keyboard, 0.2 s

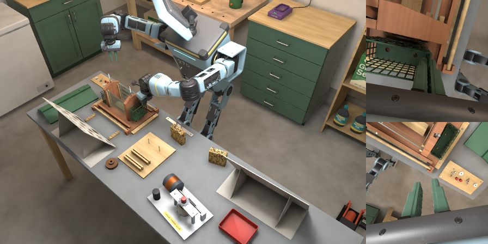R -461 1123 1651, 0 100 0, -100 0 -2, 17. L -277 1318 1456, -19 97 18, 67 -1 74, 2. Base. Camera 1440, -2 72 70, 100 3 0

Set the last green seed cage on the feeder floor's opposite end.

L> f6 x2
